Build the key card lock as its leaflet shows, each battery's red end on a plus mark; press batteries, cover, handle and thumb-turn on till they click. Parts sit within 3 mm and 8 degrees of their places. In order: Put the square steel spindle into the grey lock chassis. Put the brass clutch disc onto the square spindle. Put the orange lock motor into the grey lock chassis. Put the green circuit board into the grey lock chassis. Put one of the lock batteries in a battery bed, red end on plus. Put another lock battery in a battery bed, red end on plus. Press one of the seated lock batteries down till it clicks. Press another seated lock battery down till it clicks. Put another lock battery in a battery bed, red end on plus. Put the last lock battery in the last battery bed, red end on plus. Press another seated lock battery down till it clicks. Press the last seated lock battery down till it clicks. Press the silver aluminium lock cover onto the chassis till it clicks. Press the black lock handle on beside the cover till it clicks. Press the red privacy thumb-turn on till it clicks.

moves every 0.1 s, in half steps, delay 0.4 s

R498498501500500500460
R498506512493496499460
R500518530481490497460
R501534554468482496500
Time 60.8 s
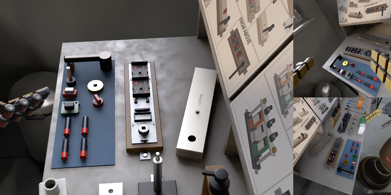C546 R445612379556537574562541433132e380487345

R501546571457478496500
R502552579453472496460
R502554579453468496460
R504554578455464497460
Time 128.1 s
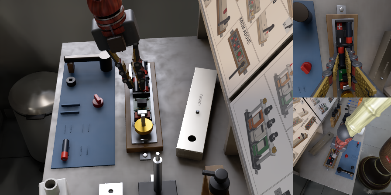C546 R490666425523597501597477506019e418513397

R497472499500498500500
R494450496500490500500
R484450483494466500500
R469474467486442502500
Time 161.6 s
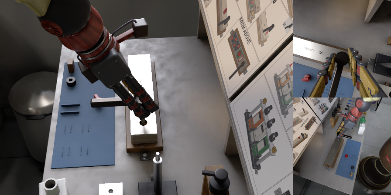C546 R495649391539591515536500407031e403503371

hold
hold
R497502499
R497508499
R497510499
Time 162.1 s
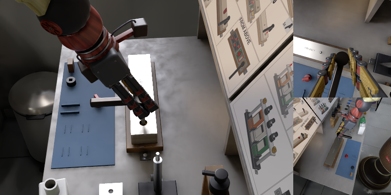C546 R495649391539591515536500407031e403503372

R500508500
R497512499
R496518500
R497522499
R498522501
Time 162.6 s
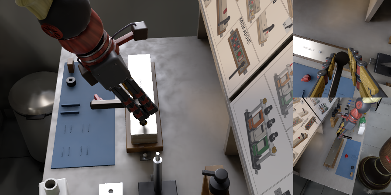C546 R495651391539591515536500407031e404505372

R496514500
hold
hold
hold
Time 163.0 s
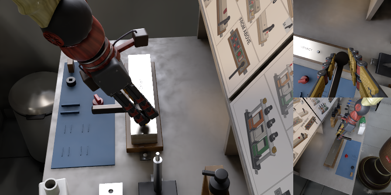C546 R495655391539591515536500407031e405508372

R498508501
R498518501
R498522501
R498524501
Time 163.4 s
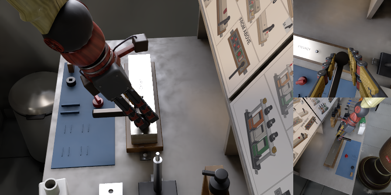C546 R495657391540591515536500407031e405510372

hold
hold
R496512500
R496502500
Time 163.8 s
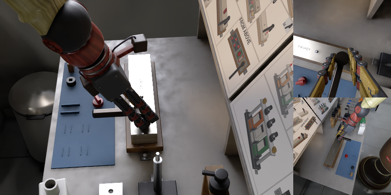C546 R495657391540590515535500406031e405511372

R496500500
hold
hold
R496496500
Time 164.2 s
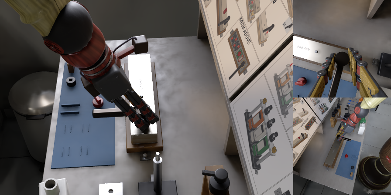C546 R495658391540590515535500406031e406511372

R496492500
hold
hold
hold
R496492500500500500511
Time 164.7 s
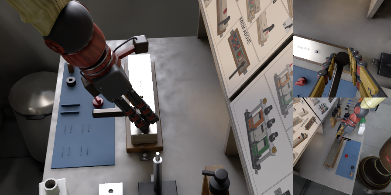C546 R495658391540591515535500406031e405511372

hold
hold
hold
hold
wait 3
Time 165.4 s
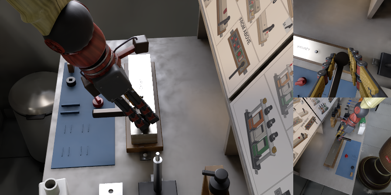C546 R495658391540591515535500406031e405510372

hold
hold
R496474500
R496448500e489468500
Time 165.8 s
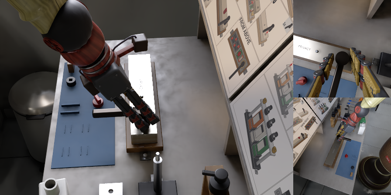C546 R495657391540591515535500406042e405510372

R496428502500496500500
R490428506496488500500
R475444519488468498500
R462464533482448499500
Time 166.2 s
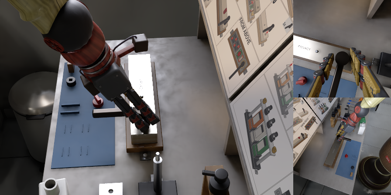C546 R495656391539591515535500406042e405509372

R455486538478434500500
R455504538478430500500
R459522536481430501500
R460534534482432503500
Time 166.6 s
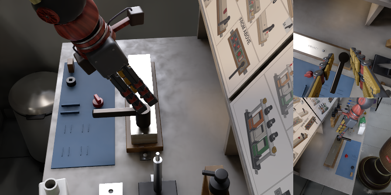C546 R493643392539591516544496410042e399499372

R464536532485432506500
R464538532486432508500
R464538532489434509500
R465538530491436510500
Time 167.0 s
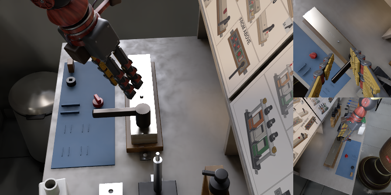C546 R484644400531593518580485442042e395500373

R467536529492436512500
R468536528495436513500
R471534529497440514500
R473530524499446513500
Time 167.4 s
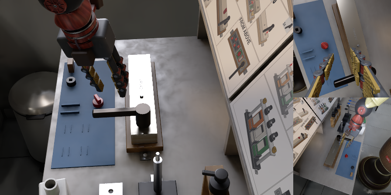C546 R477652407517597520598486487042e400505377

R478522520500460511500
R485512511501474508500
R493504505502488504500
hold
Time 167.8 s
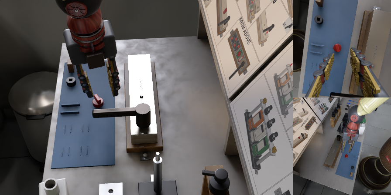C546 R471660413499598519595495531042e407511381

hold
R497496499
hold
R497504499500498500480
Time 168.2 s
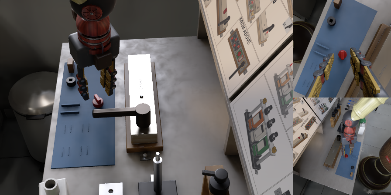C546 R468664416489598518586500551042e411514383

R500518500500496500500
R500528500
R498528501
R497520499
hold
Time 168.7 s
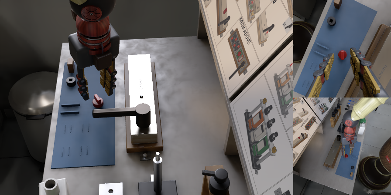C546 R468664416489598518586500551042e412515383

R497498499
hold
hold
hold
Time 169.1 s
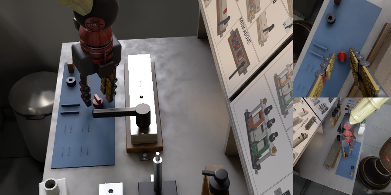C546 R468670416488598518585501552034e415518384

hold
hold
R497498499500500500478
hold
hold
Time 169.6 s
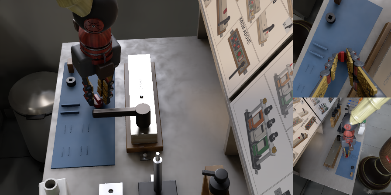C546 R468670416489598518585500552022e415519384

R500496500
hold
hold
hold
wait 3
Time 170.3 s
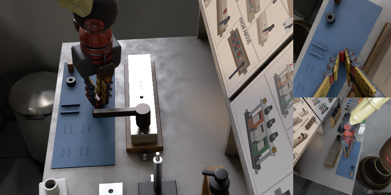C546 R468670416489598518585500552010e415519384

hold
hold
R501472497499502498500
R509446496499506498500
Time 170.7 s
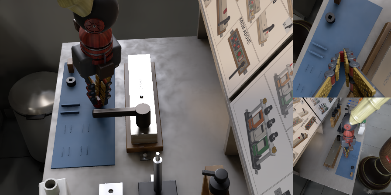C546 R468670416489598518585500552008e415519384

R533430491499520498500
R552436485500532500500
R570442482500540500500
R572452481500540500500
R572472481500540500500
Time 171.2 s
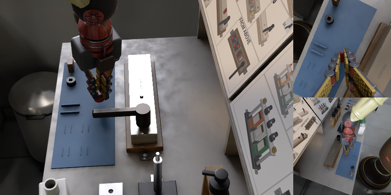C546 R470664415491598518587499549008e412515383

R569494483500538500500
R554506484500530500500
R535508490502518499500
R516502496501508497500
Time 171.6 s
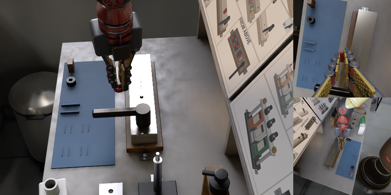C546 R484653412495598520597500524008e413512380

hold
hold
hold
hold
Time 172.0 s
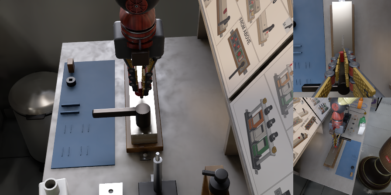C546 R494655409498598521600501506008e419515379

R500502500
R500506500500502500500
R497508499
R497506499
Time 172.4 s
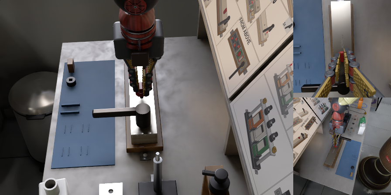C546 R494655409499598521600500506008e419515379

R497506499
R498506501e507516501
Re505514502
hold
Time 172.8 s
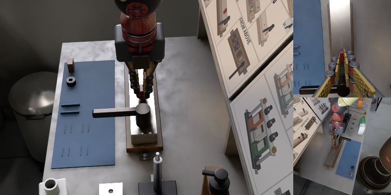C546 R495657409499598521600500505008e420516379

hold
R498508501
R498516501
R497518499
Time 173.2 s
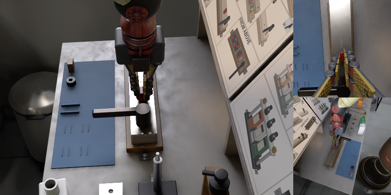C546 R495658409499598521600500505008e421517379

R497520499
hold
hold
R498512501
R497506499
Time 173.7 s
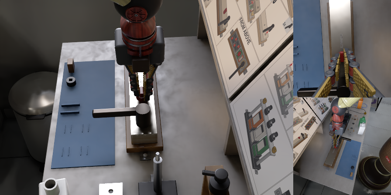C546 R495658409499598521600500505008e421518379

R497504499
hold
hold
R497498499
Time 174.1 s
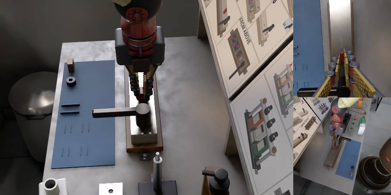C546 R495658409499598521600500505008e422518379

R497494499
hold
hold
hold
hold
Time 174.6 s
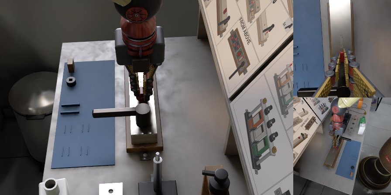C546 R495658409499598521600500505008e421518379

hold
R497492499500500500511
hold
hold
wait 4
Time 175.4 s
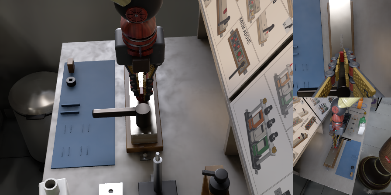C546 R495658409499598521600500505008e421517379

hold
R498498501
hold
hold
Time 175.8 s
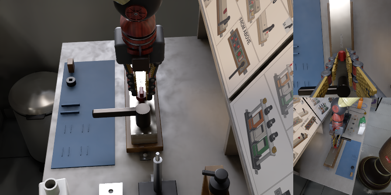C546 R495658409499598521600500505019e420517379

R496472502500500500521
R494446500
R485420495
R468414491
